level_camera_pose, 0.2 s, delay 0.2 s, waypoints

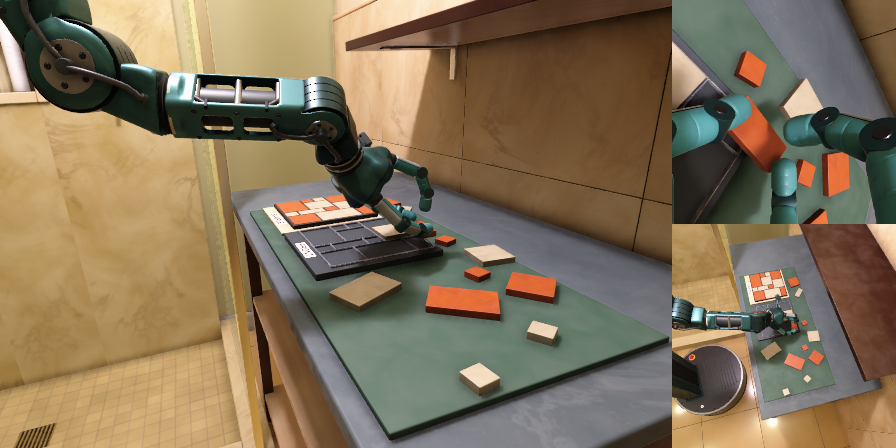R 127 190 620, 79 59 19, 49 -41 -77, 34, tips 0 -33 152, 8 4 145, -30 17 153. Base. Camera 271, -1 31 95, 100 5 0
R532548405579559519549459423034t500500500i500500500m500500500 B500500500

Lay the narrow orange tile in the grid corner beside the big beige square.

R531550409576559528558459429019t500520493m525486489
